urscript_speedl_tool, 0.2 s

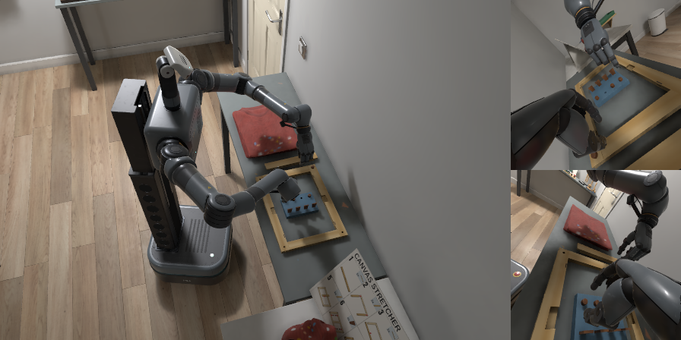R 151 1476 991, -1 100 0, 19 0 98, 20, tips 17 21 124, 26 72 125, 6 43 75, -13 40 67. L 237 1471 1189, 1 100 -1, -26 1 97, 12, tips 16 -27 123, 25 -66 125, 6 -44 75, -13 -41 66. Base. Camera 1575, 1 79 61, 100 -2 0

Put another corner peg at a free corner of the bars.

speedl(in_tool([-0.030, 0.078, 0.095, 0.01, 0.00, 0.22]), a=5) # right
rq_move(223) # right
set_thumb([-0.003, 0.006, 0.001]) # right
set_index([-0.001, -0.017, 0.000]) # right
set_middle([0.000, 0.005, 0.004]) # right
set_ring([0.000, 0.000, 0.000]) # right
speedl(in_tool([0.001, 0.005, 0.002, 0.00, 0.00, 0.00]), a=5) # left
rq_move(224) # left
set_thumb([0.000, 0.000, 0.000]) # left
set_index([0.000, 0.000, 0.000]) # left
set_middle([0.000, 0.000, 0.000]) # left
set_ring([0.000, 0.000, 0.000]) # left
set_base([0.000, 0.000, 0.00])
